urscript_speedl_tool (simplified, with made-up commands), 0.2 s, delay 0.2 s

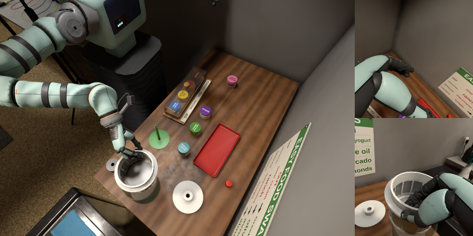R -144 541 205, 55 82 -13, -12 -7 -99, 4, tips 13 29 104, 18 45 105, 4 45 106. L 59 266 557, 16 51 -85, -88 -32 -35, 81, tips 13 10 103, 18 -89 104, 3 -89 105. Camera 778, -3 86 52, 100 4 0

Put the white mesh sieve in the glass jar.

right: speedl(in_tool([-0.003, 0.002, 0.000, 0.00, 0.00, 0.00]), a=5)
right: rq_move(255)
right: set_thumb([-0.004, -0.005, 0.000])
right: set_index([0.000, 0.005, 0.000])
right: set_middle([0.000, 0.000, 0.000])
left: speedl(in_tool([0.000, 0.000, 0.000, 0.00, 0.00, 0.00]), a=5)
left: rq_move(0)
left: set_thumb([0.000, 0.000, 0.000])
left: set_index([0.000, 0.000, 0.000])
left: set_middle([0.000, 0.000, 0.000])
